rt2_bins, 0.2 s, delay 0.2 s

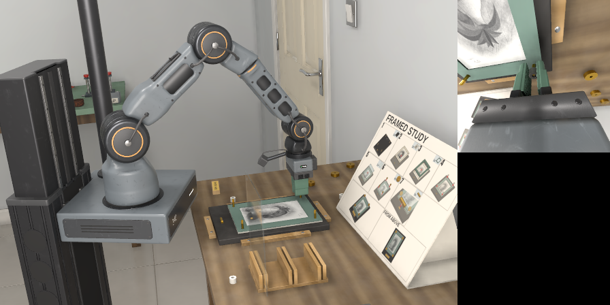R 473 217 48, 1 1 -100, -33 94 0, 14. Base. Camera 610 -1324 711, -20 92 -33, 98 19 -8

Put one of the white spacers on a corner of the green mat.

0 128 128 122 128 128 128 255 128 128 128
